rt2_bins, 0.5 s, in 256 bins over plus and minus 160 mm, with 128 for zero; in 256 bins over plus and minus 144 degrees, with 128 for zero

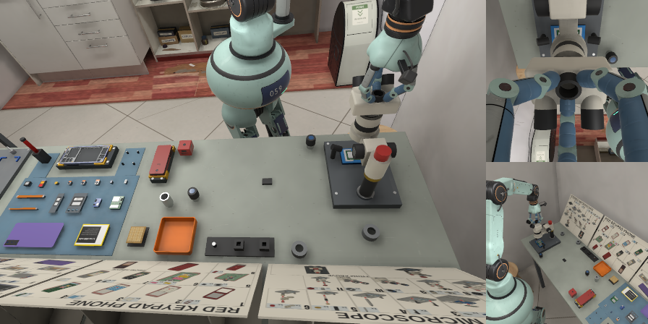R 486 -77 1086, -2 4 -100, -97 -23 1, 22, tips 0 -17 146, 17 10 146, -17 11 146. Base. Camera 682 -597 1514, -52 33 -79, 67 74 -13

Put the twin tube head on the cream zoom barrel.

0 128 128 124 128 128 128 242 128 128 128 128 128 128 128 128 128 128 128 128
